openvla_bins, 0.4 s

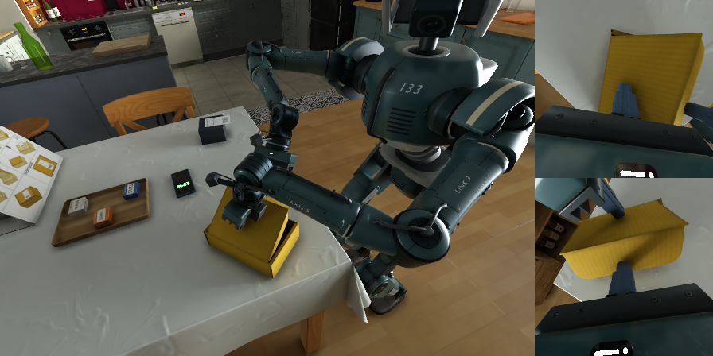R -4 37 727, -24 96 15, -85 -28 44, 0. L -69 115 667, -20 61 77, 53 -59 61, 0. Base. Camera 1392, -9 -75 -66

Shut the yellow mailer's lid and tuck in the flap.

122 148 130 128 128 128 1 129 129 130 128 128 128 0 128 128 128
